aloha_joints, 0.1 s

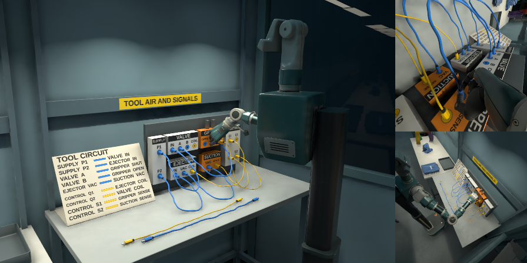R joints 28 57 -17 87 70 -60 -95, 617 -412 226, 64 -39 -65, 21 92 -34, 3, tips 18 33 106, 19 58 108, 7 45 63, -10 43 56, -22 42 51. Torso joints 852. Base. Camera -340 1050 661, 58 -79 -21, -81 -59 1
[0.488, 0.997, -0.298, 1.522, 1.226, -1.045, -1.654, 0.03, 0.018, 0.033, 0.106, 0.019, 0.058, 0.108, 0.007, 0.045, 0.063, -0.010, 0.043, 0.056, -0.022, 0.042, 0.051, 0.852, 0.000, 0.000, 0.000]

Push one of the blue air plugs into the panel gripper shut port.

[0.512, 0.985, -0.305, 1.496, 1.224, -1.049, -1.667, 0.00, 0.019, 0.053, 0.095, 0.022, 0.038, 0.094, 0.007, 0.045, 0.063, -0.010, 0.043, 0.055, -0.022, 0.041, 0.051, 0.852, 0.000, 0.000, 0.000]
